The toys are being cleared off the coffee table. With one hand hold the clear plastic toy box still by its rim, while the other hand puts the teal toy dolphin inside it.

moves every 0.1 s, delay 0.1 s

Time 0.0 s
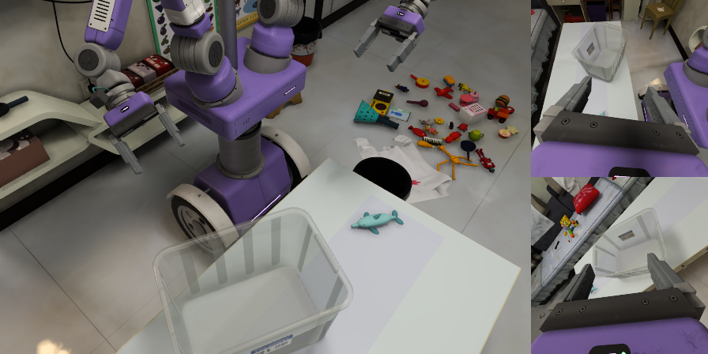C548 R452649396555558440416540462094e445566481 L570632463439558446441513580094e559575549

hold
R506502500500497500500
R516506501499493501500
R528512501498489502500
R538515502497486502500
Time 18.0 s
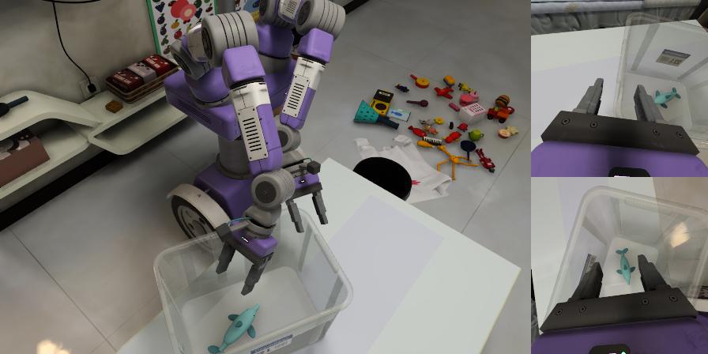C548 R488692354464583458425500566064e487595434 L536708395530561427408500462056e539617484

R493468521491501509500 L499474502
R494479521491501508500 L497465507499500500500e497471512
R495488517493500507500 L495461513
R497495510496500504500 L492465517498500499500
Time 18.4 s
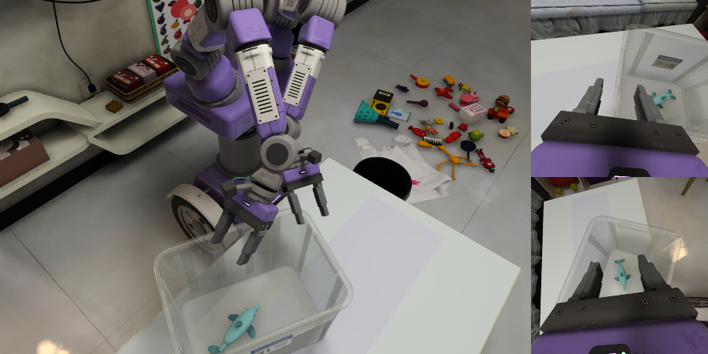C548 R486679362455573448425501566064e490587445 L535696397530561427408500462056e538606490

R499499503 L492471519497500499500
L493478518498500499500
L494483514499500499500
L497491508
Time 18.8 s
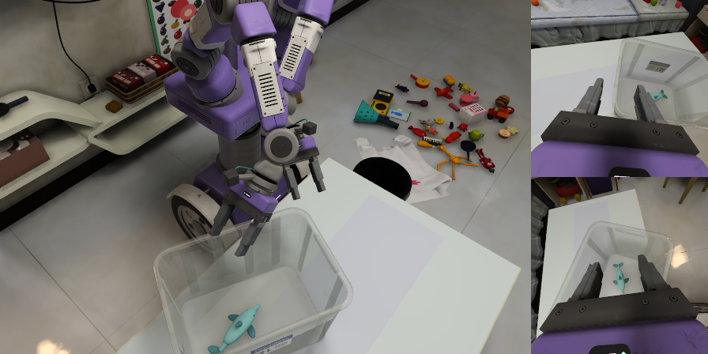C548 R485679363453571447425500566064e491586445 L532684405531558425408500462056e538596496

hold
L500501500
hold
hold
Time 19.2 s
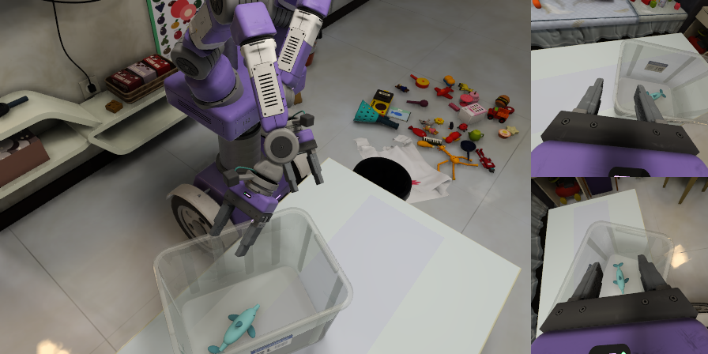C548 R485679363453571447425500566064e491586445 L531683406531558425408500462056e538596497

hold
hold
hold
hold
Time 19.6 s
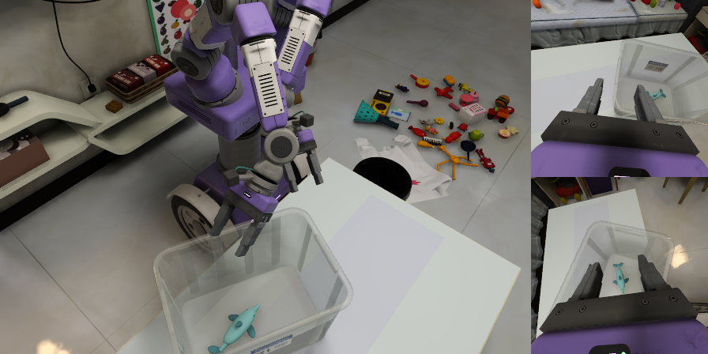C548 R485679363453571447425500566064e491586445 L531683406531558425408500462056e538596496

hold
hold
hold
hold
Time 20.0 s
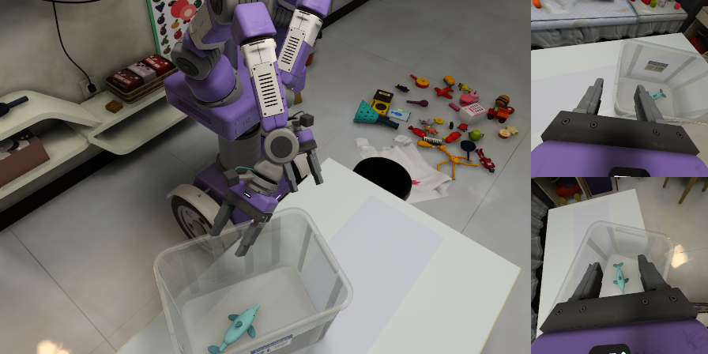C548 R485679363453571447425500566064e491586445 L531683406531558425408500462056e538596496

done
